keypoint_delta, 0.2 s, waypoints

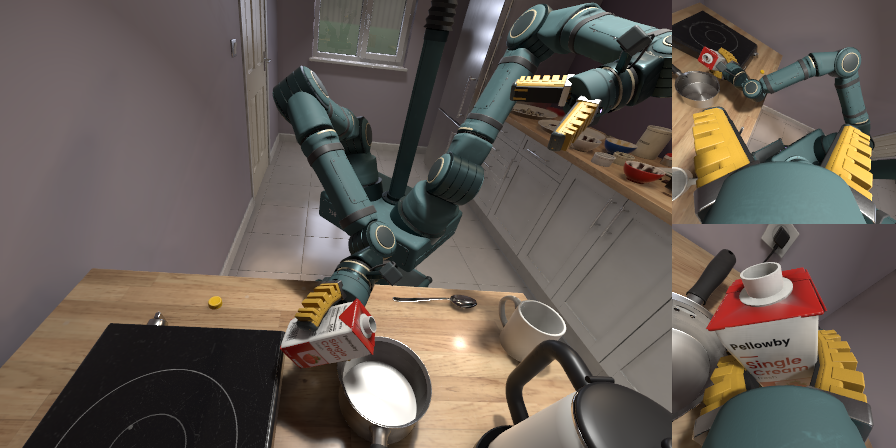R 21 379 255, -41 20 -89, -62 -78 11, 52. L 317 102 483, -89 45 1, -16 -33 93, 87. Camera 511, 6 58 82, 99 -10 0

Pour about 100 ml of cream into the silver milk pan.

R498505500481490503506495499 L500500500500498505501501496
